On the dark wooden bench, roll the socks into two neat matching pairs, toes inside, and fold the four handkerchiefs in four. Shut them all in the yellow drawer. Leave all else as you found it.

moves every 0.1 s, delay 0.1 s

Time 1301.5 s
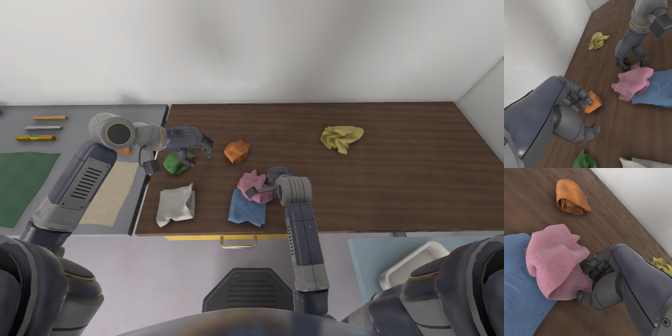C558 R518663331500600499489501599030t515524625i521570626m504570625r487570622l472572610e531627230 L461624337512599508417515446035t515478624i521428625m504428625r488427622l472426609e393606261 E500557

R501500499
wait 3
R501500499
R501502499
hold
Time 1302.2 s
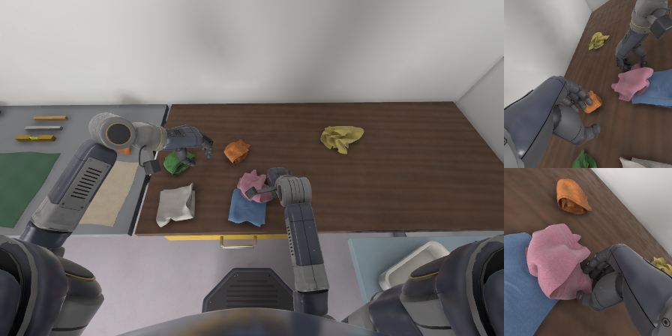C558 R518664331500600499489501599030t515525625i521569626m504570625r487570622l472572610e531627230 L461624337512599508417515446035t515478624i521428625m504428625r488427622l472426609e393606261 E500557

R501501499
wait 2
Rt500506500i500494500m500495500r500495500l500495500
R501502499
R501503499t500506500i500494500m500495500r500495500l500495500
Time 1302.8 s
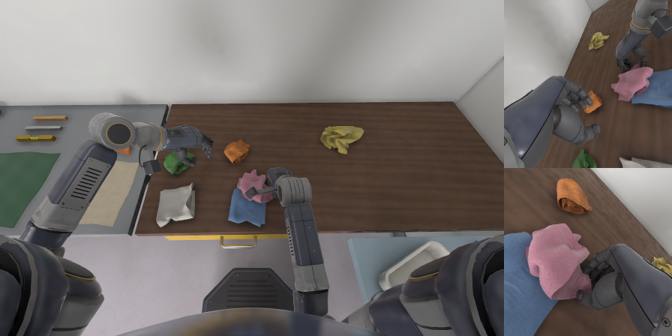C558 R518664331500600500489500599023t515528625i521566626m504566625r487566622l472568610e531627230 L461624337512599508417515446035t515478624i521428625m504428625r488427622l472426609e393606262 E500557

Rt500505500i500493500m500495500r500495500l500494500
Rt500506500i500494500m500495500r500495500l500494500
Rt500506499i500493499m500495500r500494500l500494500
Rt500507499i500493499m500495500r500494500l500494500 L501499500
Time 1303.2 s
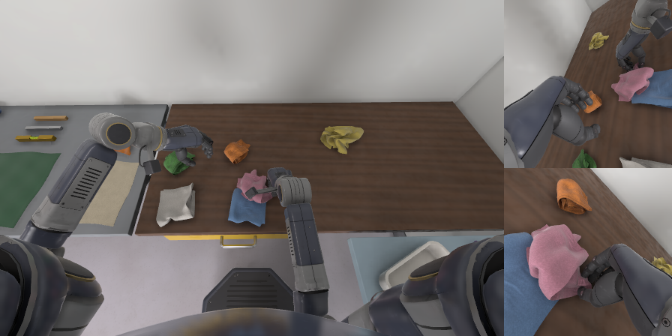C558 R518664331500600500489500599012t515532625i521559626m504560625r487560622l472561610e531627230 L461624338512599508417515446035t515478624i521428625m504428625r488427622l472426609e393606262 E500557

Ri500493500m500495500r500494500l500494500
Rt501506500m500495500r500494500l501494500
Rt501506500m500495500r500494500l501494499
Rt501506500i500499499m500494500r500494500l500494499
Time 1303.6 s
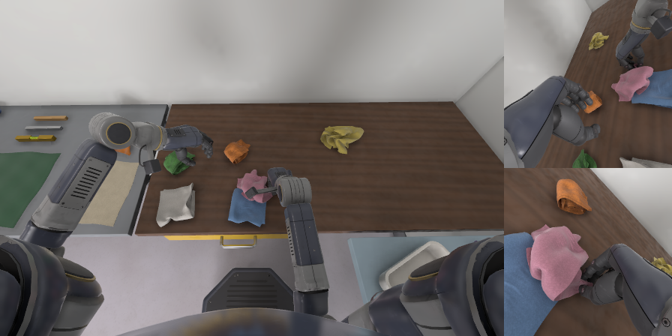C558 R518663331500600500489500599003t514536625i521554626m504555626r487552622l473553609e531627230 L461624338512599508417515446035t515478624i521428625m504428625r488427622l472426609e393606262 E500557

Rt501503499m500494499r500495500
Rm500494499
R501503499500500500500t502515495i500492497m500497498
Rt503530488i499484494m501494496
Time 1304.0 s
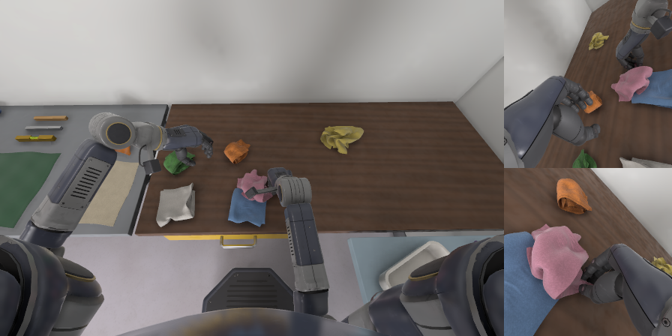C558 R518664331500600500489500599000t515537625i521553625m504550626r487547622l472549609e531627230 L461624338512599508417515446035t515478624i521428625m504428625r488427622l472426609e393606262 E500557

Rt506542478i498478490m501490494
Rt506541477i498478489
hold
R500504499i498477489
Rt506540477
R501503499
Rt506541477m501488494
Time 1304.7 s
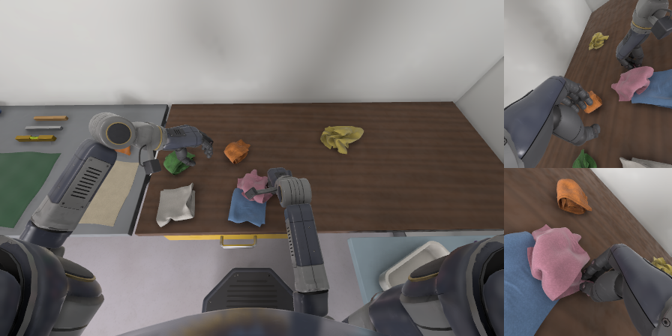C558 R518664331500600500489500599000t515540625i521553626m505552626r487547622l472549609e531627230 L461624338512599508417515446035t515478624i521428625m504428625r488427622l472426609e393606262 E500557

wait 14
R501501499
R501499500
R502495500
R503491500
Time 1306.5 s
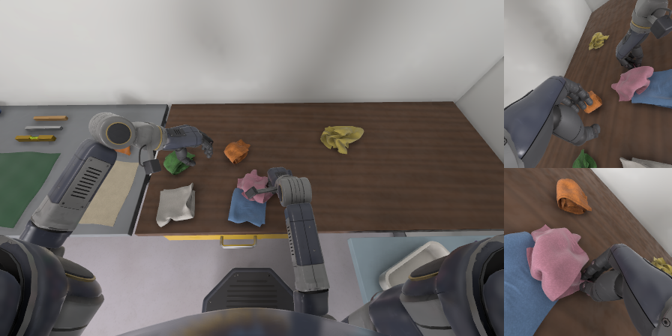C558 R518663331500600500489500599000t515540625i521553626m505552626r487547622l472549609e531628230 L461624338512599508417515446035t515478624i521428625m504428625r488427622l472426609e393606262 E500557

R503489500
R503488500
R503488500
R503490500
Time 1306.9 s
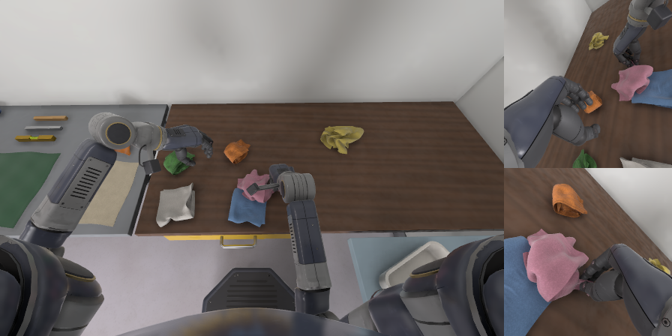C558 R519658332500600500489500599000t515540625i521553626m505552626r487547622l472549609e531628232 L461624337512599508417515446035t515478624i521428625m504428625r488427622l472426609e393606262 E500557

R503492500
R502494500i498476488
hold
hold
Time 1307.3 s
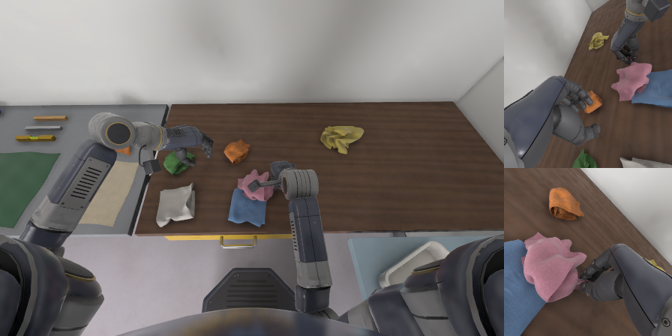C558 R520655332500600500489500599000t515541625i522553626m506552626r487547622l472549609e531628233 L461624337512599508417515446035t515478624i521428625m504428625r488427622l472426609e393606262 E500557

R501499499
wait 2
R501496499501499500500
R502492499501498500500
R502490500501497501500
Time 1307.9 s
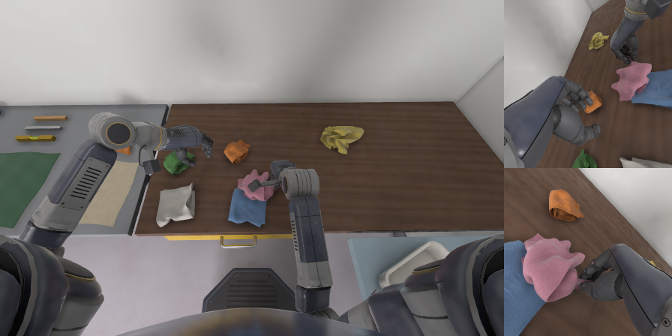C558 R520653332500600500488500599000t515541625i522553626m506552626r487547622l472549609e531628234 L461624337512599508417515446035t515478624i521428625m504428625r488427622l472426609e393606262 E500557

R503490500502497501500
R503489500502497500500
R503488499502496500500
R505487500502496501500
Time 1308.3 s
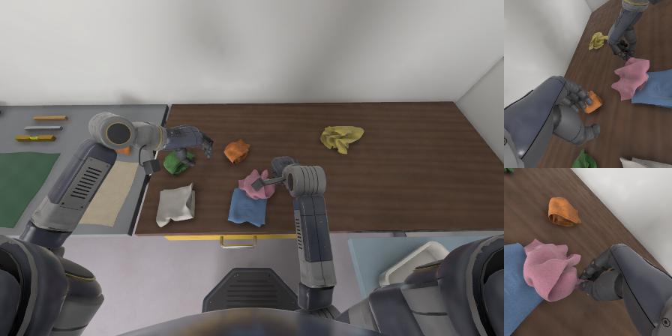C558 R521649333500600503482497598000t515541625i522553626m506552626r487547622l472549609e533629235 L461624337512599508417515446035t515478624i521428625m504428625r488427622l472426609e393606262 E500557

R506486500502496501500
R506485500502496501500
R507484501503495501500
R508484501503494501500
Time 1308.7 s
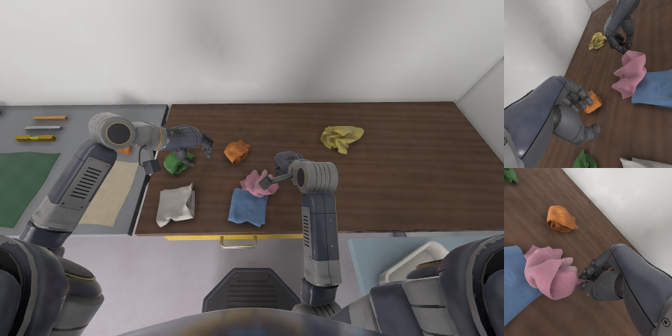C558 R523642333498600506476493597000t515541625i522553626m506552626r487547622l472549609e533629237 L461624337512599508417515446035t515478624i521428625m504428625r488427622l472426609e393606262 E500557

R509483501503494501500
R510482501503494501500
R511482502503493501500e482495515
R511485502502494501500e478493516
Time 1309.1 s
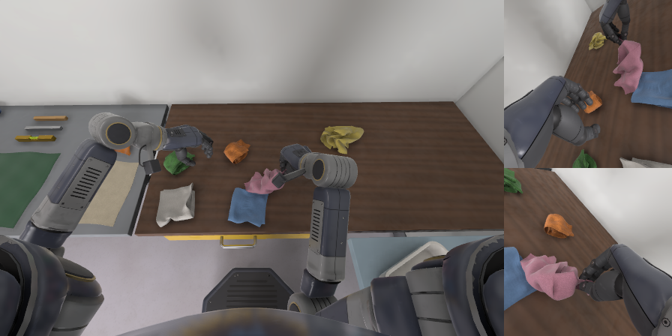C558 R527635335496599511467489594000t515541625i522553626m506552626r487547622l472549609e529628242 L461624337512599508417515446035t515478624i521428625m504428625r488427622l472426609e393606262 E500557

R511487502502496501500e469488518
R510489501501496500500e444472523
R506494499500496500500e445468521
R501498498e473482510
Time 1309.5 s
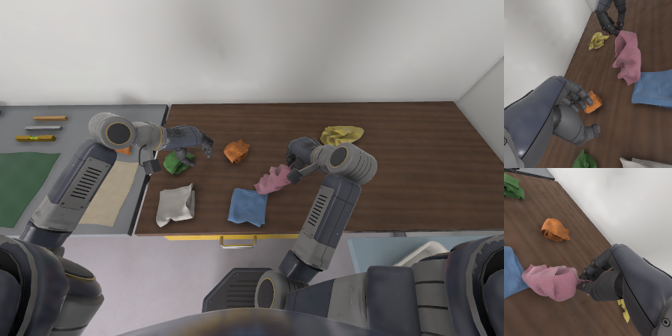C558 R532631336494599512461487591000t515541625i522553626m506552626r487547622l472549609e511619252 L462625338512599508417515446035t515478624i521428625m504428625r488427622l472426609e394607262 E500557

hold
hold
hold
hold
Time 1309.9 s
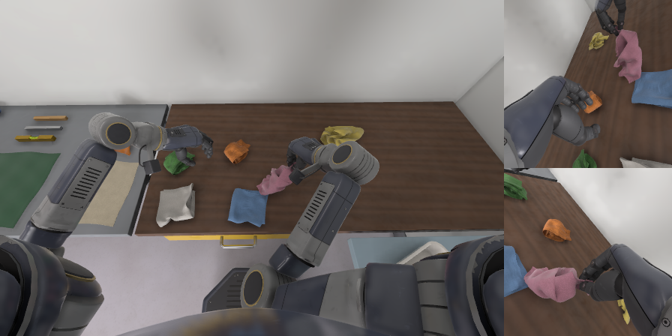C558 R531630335494599512460487591000t515541625i522553626m506552626r487547622l472549609e509618251 L461624337512599508417515446035t515478624i521428625m504428625r488427622l472426609e393606261 E500557

hold
hold
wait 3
R501500499
R502501499
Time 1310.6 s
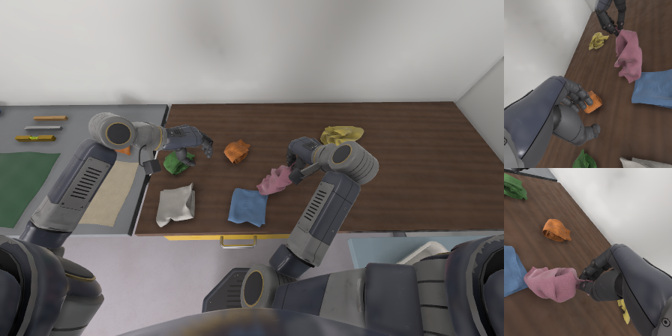C558 R531630335495599512460487591000t515541625i522553626m506552626r487547622l472549609e509618251 L461624337512599508417515446035t515478624i521428625m504428625r488427622l472426609e393606261 E500557

R502504498501499500500e508506497
R503506497e514509494
R505507497501499500500e516510493
R506508497501498500500e519511493
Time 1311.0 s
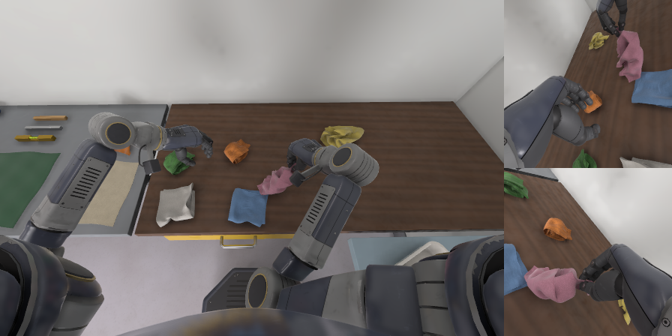C558 R532632335495599512459487590000t515541625i522553626m506552626r487547622l472549609e513621249 L461624337512599508417515446035t515478624i521428625m504428625r488427622l472426609e393606261 E500557

R507509496e523513492
R509509496501498500500e527514490
R510509496501497500500e531513490
R511509496501497500500e535513489
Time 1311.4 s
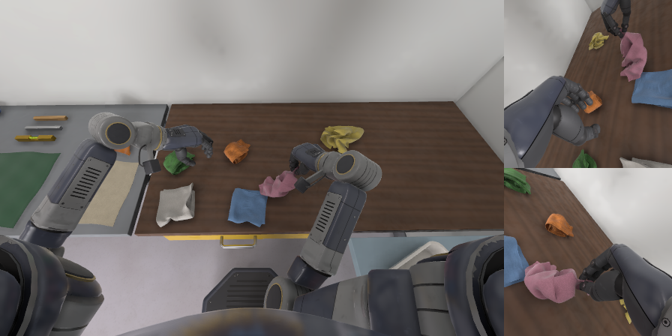C558 R535636334495599513456486589000t515541625i522553626m506552626r487547622l472549609e525627244 L461624337512599508417515446035t515478624i521428625m504428625r488427622l472426609e393606262 E500557

R514508496501497500500e539512489
R515506496501497500500e543510490
R516504496501497500500e546508491
R517501497501497500500e548505493
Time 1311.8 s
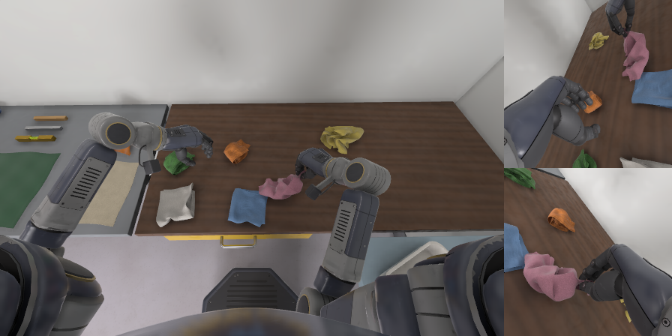C558 R540639333494599514452485587000t515541625i522553626m506552626r487547622l472549609e544631240 L461624337512599508417515446035t515478624i521428625m504428625r488427622l472426609e393606262 E500557

R517498498501497501500e550501495
R518495499501496501500e551497496
R517491501502496501500e551494499
R517488502502497501500e551490501
